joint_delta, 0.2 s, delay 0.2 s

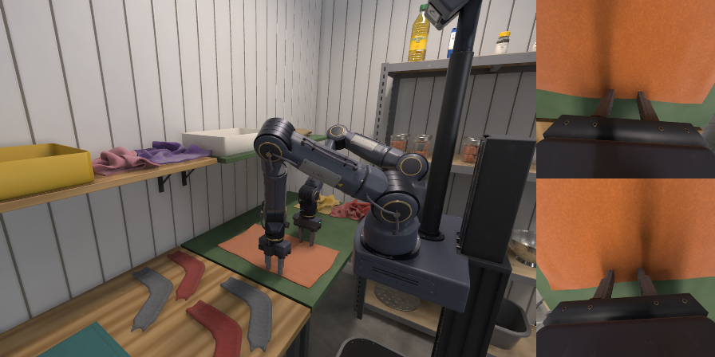R joints 2 72 26 102 -80 46 -6, 410 -25 15, 1 0 -100, 100 0 1, 41. L joints 21 56 13 110 -75 31 -33, 413 224 15, 0 0 -100, -100 1 0, 41. Torso joints 591. Base. Camera -39 904 585, 56 -79 -27, -82 -58 1

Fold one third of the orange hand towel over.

R501502499499500499499499 L500503499498499499500498 T499 B500500500
